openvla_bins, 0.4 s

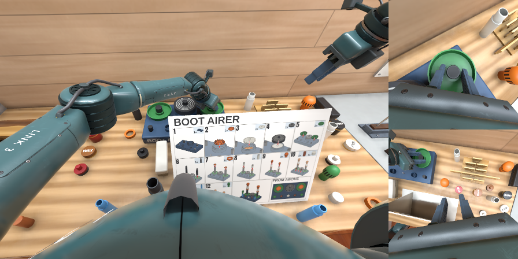R 328 -141 415, -16 38 91, 89 -34 30, 28. L 78 -105 687, 38 21 90, 75 51 -43, 38. Base. Head -3 49. Camera 529, 0 -65 -76

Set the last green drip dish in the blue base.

126 128 127 128 128 128 121 128 131 131 128 128 128 83 128 128 128 128 128
